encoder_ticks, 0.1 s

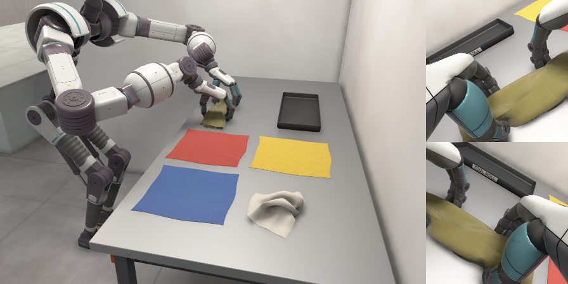R joints 87 49 -64 118 43 -70 59, 720 -106 882, 2 16 -99, 99 15 5, 71, tips 22 13 153, 30 104 155, 6 105 155. L joints 103 43 -84 116 41 -68 77, 723 35 882, 3 -17 -99, -99 10 -5, 56, tips 22 -22 153, 30 -99 155, 6 -98 154. Torso joints 404. Base. Camera 1040 -1446 1435, -22 87 -44, 97 24 0
3033,2604,1317,3387,2536,1255,2725,71,22,13,153,30,104,155,6,105,155,3216,2541,1090,3371,2513,1271,2921,56,22,-22,153,30,-99,155,6,-98,154,404,0,0,2048

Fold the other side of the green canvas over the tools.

3033,2603,1317,3385,2536,1257,2724,69,22,15,153,30,103,155,6,104,155,3214,2540,1090,3369,2509,1274,2920,58,21,-18,153,30,-98,155,6,-98,154,404,0,0,2048
